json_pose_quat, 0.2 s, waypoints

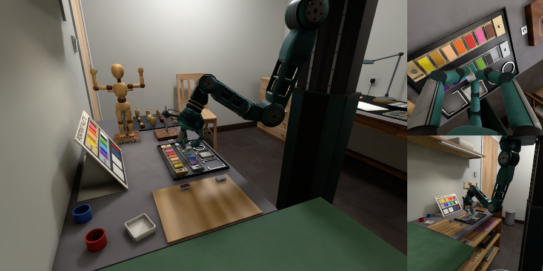R 427 -199 870, -2 -34 -94, -90 -40 17, 18, tips 0 -21 152, 8 5 148, -19 11 153. Base. Camera 795 501 1215, -50 -78 -37, -84 54 -1
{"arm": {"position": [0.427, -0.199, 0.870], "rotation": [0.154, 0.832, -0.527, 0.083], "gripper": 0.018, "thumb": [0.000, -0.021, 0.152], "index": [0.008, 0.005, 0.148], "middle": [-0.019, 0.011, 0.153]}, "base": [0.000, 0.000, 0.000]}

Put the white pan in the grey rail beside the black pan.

{"arm": {"position": [0.410, -0.280, 0.861], "rotation": [0.156, 0.813, -0.556, 0.077], "gripper": 0.003, "thumb": [0.000, -0.012, 0.148], "index": [0.008, 0.004, 0.147], "middle": [-0.007, 0.004, 0.147]}, "base": [0.000, 0.000, 0.001]}
